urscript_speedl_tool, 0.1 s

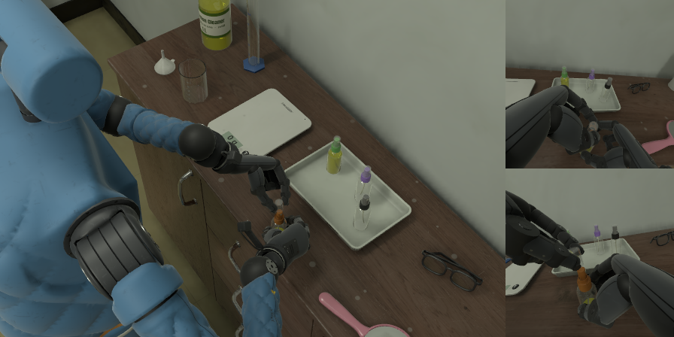R 38 1223 785, -26 68 69, 94 0 35, 26, tips 17 25 123, 25 67 125, 6 68 125, -14 43 57. L 32 1135 791, 39 75 -54, -67 -17 -72, 4, tips 17 -32 123, 25 -60 125, 6 -45 64, -13 -42 57. Camera 1273, -1 79 61, 100 2 0

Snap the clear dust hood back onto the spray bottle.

speedl(in_tool([0.000, 0.000, 0.000, 0.00, 0.00, 0.00]), a=5) # right
rq_move(224) # right
set_thumb([0.000, 0.000, 0.000]) # right
set_index([0.000, 0.000, 0.000]) # right
set_middle([0.000, 0.000, 0.000]) # right
set_ring([0.000, 0.000, 0.000]) # right
speedl(in_tool([0.004, -0.003, 0.004, 0.00, 0.00, 0.00]), a=5) # left
rq_move(255) # left
set_thumb([0.000, 0.000, 0.000]) # left
set_index([0.000, 0.000, 0.000]) # left
set_middle([0.000, 0.000, 0.000]) # left
set_ring([0.000, 0.000, 0.000]) # left
